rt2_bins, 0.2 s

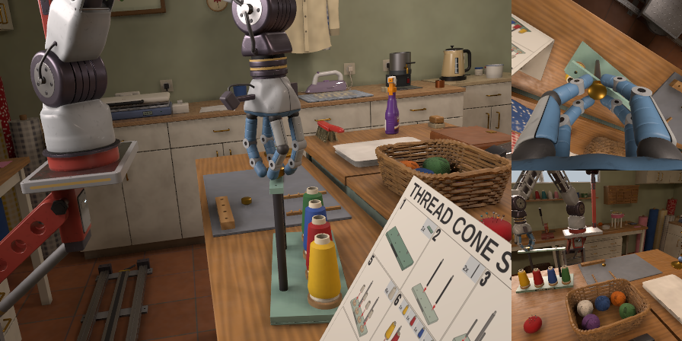R 614 -386 246, 0 -1 -100, -49 87 -1, 10, tips 19 -13 146, 18 14 147, -18 13 147, -18 -11 147. Base. Camera 500 -1141 458, 10 96 -27, 99 -13 -8

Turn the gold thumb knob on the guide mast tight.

0 128 128 128 128 128 117 255 128 134 126 128 118 123 128 118 123 128 138 123 128 128 128
